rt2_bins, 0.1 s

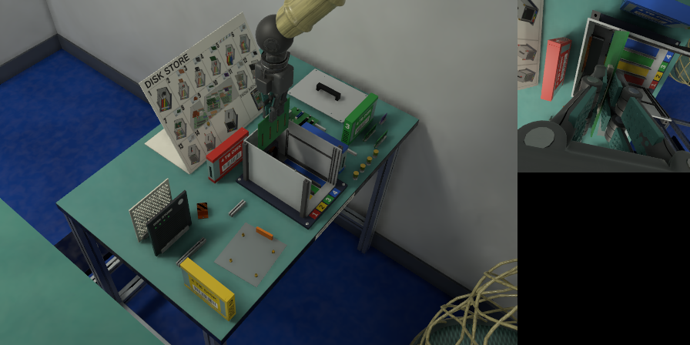R 761 -357 246, -1 1 -100, -83 55 1, 6. Base. Camera 699 627 1187, 6 -63 -77, -99 -10 0

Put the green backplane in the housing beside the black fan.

0 128 128 126 128 128 128 255 128 128 128
